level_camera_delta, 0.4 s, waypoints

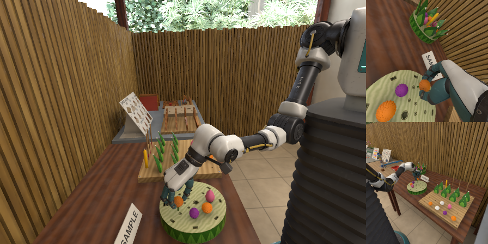R -35 419 450, -11 98 15, -85 -1 -53, 27, tips 15 24 124, 24 65 126, 7 67 125, -10 43 56, -22 42 51. Base. Camera 493, -1 33 94, 100 4 0

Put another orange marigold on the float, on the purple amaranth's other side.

R505505497500500500485t502513497i499491498m500495498r500500500l500500501 B500500500
